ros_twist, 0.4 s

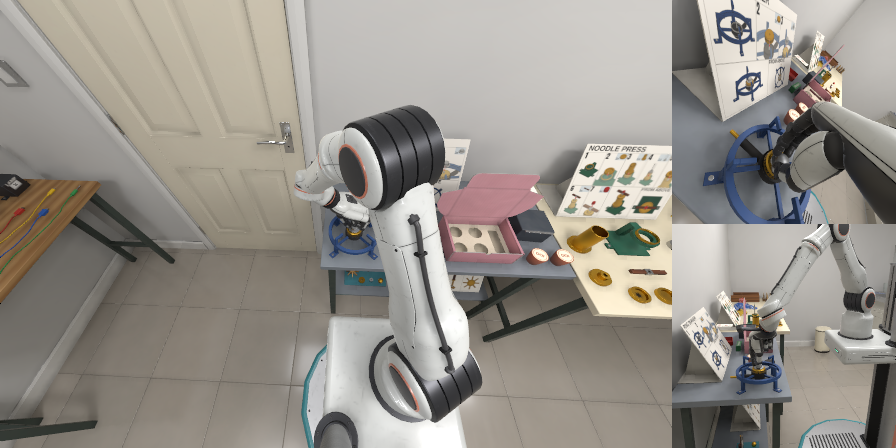R 544 117 97, 1 -5 -100, 22 -98 6, 13, tips 22 48 175, 33 76 177, 9 87 179, -15 61 79, -31 60 72. Base. Camera 15 161 829, 58 3 -81, 5 -100 0

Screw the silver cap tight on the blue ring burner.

twist: {linear: {x: -0.001, y: -0.001, z: 0.000}, angular: {x: 0.00, y: 0.00, z: -0.33}}
gripper: {position: 0.001}
thumb: {thumb_x: 0.000, thumb_y: 0.013, thumb_z: -0.006}
index: {index_x: 0.000, index_y: -0.004, index_z: -0.002}
middle: {middle_x: 0.000, middle_y: -0.012, middle_z: -0.007}
ring: {ring_x: 0.000, ring_y: 0.000, ring_z: 0.000}
little: {little_x: 0.000, little_y: 0.000, little_z: 0.000}
cmd_vel: {linear: {x: 0.000, y: 0.000}, angular: {z: 0.000}}
